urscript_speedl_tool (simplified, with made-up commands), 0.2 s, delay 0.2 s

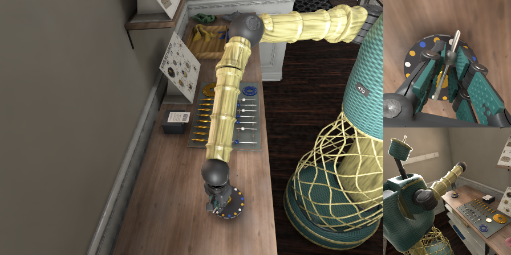R -4 865 392, 2 100 1, -75 1 66, 15. Camera 966, -9 73 67, 99 13 0

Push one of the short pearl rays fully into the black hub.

speedl(in_tool([0.155, 0.005, 0.094, 0.00, 0.00, 0.00]), a=5)
rq_move(255)
